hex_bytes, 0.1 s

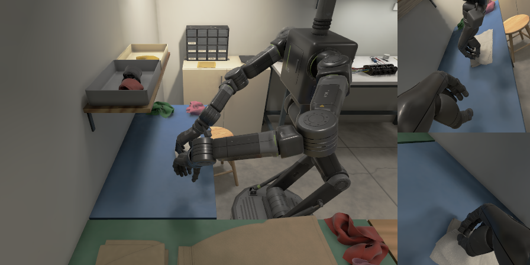R -59 699 879, -1 100 1, -100 -1 -8, 0, tips 16 42 122, 21 56 124, 5 57 124, -13 54 122, -28 56 109. L -29 626 670, -2 100 4, 51 5 -86, 25, tips 15 -27 124, 21 -66 126, 4 -67 125, -13 -67 122, -27 -69 109. Base. Camera 1538, 0 55 84, 100 0 0

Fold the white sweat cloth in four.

80B80D83D800800800FFF800800800800800800800800800800800800800800800800800800800800800BE2800800800800800800800800800800800800800800800800800800
